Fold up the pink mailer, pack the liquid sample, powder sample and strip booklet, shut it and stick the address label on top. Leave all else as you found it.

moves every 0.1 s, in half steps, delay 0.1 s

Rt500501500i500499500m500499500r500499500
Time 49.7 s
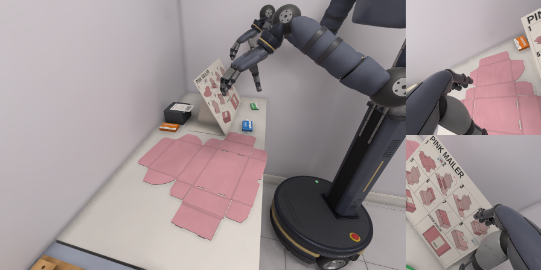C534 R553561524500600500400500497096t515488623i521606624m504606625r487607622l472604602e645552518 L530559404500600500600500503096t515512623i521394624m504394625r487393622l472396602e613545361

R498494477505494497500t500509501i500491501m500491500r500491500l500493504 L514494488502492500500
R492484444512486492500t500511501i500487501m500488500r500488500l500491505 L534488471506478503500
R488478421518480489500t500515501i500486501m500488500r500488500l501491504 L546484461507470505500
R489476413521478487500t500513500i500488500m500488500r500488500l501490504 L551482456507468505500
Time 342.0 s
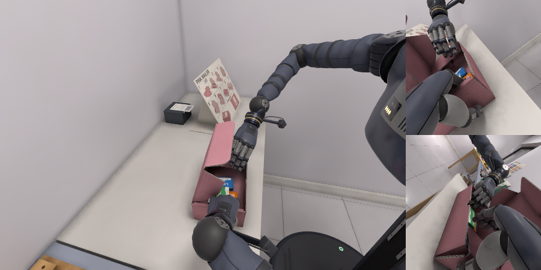C534 R527617380461590482479473406079t516501625i520596626m504593625r488593621l473593608e598547464 L514628330505597522471522407005t516461624i521440624m505442624r488437621l473440609e556592242

R486506489511500498500
Rt499496500
Rt500499500
R500500500
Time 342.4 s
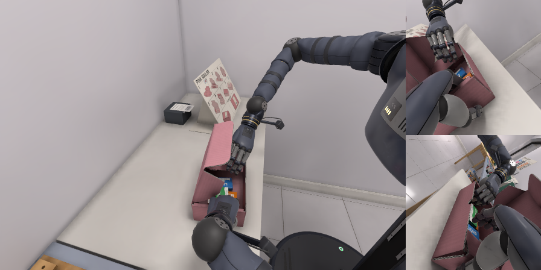C534 R525618379462592487479478405085t515495624i520595626m504596625r488596622l473595607e592543462 L514629330505597522471523407005t516461624i521440624m505442624r488437621l473440609e556592242

Rt500502500
R498502502t500499500i500498499m500495500r500495500l500495502
R495502505500496498500
R493500505501492496500i501497500m500495500r500495500l500495502e506516501
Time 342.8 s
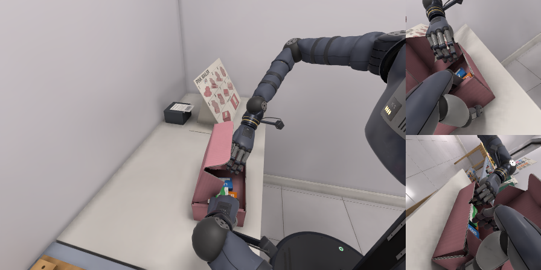C534 R525618379463592486480478405084t515494624i520593625m504592625r488593621l473591609e593544462 L514629330505597522471523407005t516461624i521440624m505442624r488437621l473440609e556592242

R493500503t500501500i501495500m500495500r500495500l499495501
R492500501t500501500i500495500m500495500r500495500
R491502503i500496500m500495500r500495500l500497500
R493504503i500495500m500495500r500495500l500497499
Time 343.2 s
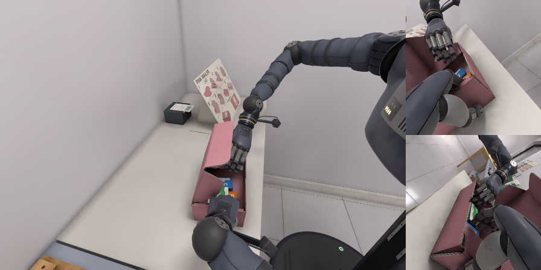C534 R523618379464592486482478404078t515494624i521588625m504586625r488587621l472585610e593546462 L514629330505597522471523407005t516461624i521440624m505442624r488437621l473440609e556592242

R495504505502500498500i500495500m500495500r500495500l500497500
R497504506504498499500i500495500m500495500r500495500l500496500
R497508504506498499500i500495500m500495500r500495500l500495500e487486496
R499512504509500497500i500495500m500499500r500495500
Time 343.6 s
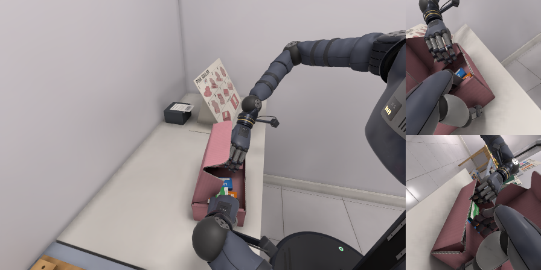C534 R523620381464593488482481403072t515494624i521582625m504581626r488581622l473580609e591545461 L514629330505597522471523407005t516461624i521440624m505442624r488437621l473440609e556592242

R499514504509502497500i500495500m500501500r500495500l500496500
R501512504509500497500t500505501i500499500m500499500l500499500
R501512506506500499500t501518502i500494499m500494499
R501514508504500499500t501531501i499487498m500490498
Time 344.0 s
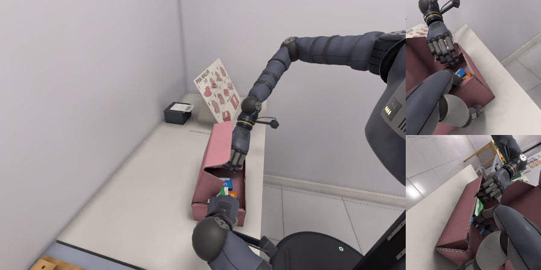C534 R523622381465594494482487403066t515499625i521580625m504581626r488577622l473577609e588541460 L514629330505597522471523407005t517461623i521440624m505442624r488437621l473440609e556592242

R503514509504500499500t502532499i499482497m500488497r500494499
R503512509506500499500m501488497r500493499
R503512509t503524497i499480497m501485497l500496500 Lt499490496l500501500
R503514509505500497500t503524496i499480496m501485496l500495500
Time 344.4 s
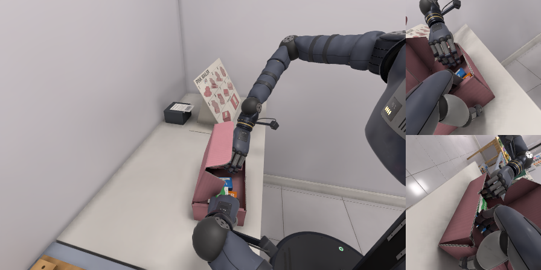C534 R523623382465594497482490402052t514511626i521577625m504578625r487576621l473577609e587540459 L514629330505597522471523407005t517460623i521439624m505441625r488437621l473440609e556592243

R502514511t503524496r501493499
R502514513502502498500
R503516515
R505516515
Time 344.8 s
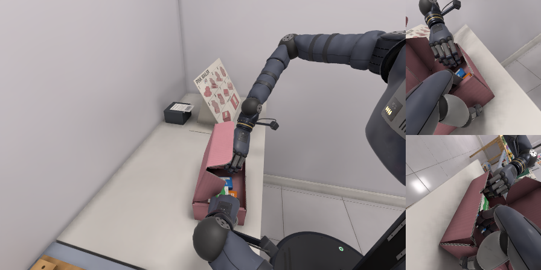C534 R523624383465594500482493402049t514512625i521576625m504577625r487576621l473573609e586539459 L514629331505597523471523407005t516459623i521438624m505441625r488437621l472441609e556592243

R505516517
R505516517 Lt499493498i500509497m500508496l500501500
R505514519t503524497i500483497m500488498r500496500
R505514519 Lm500509496l501502499
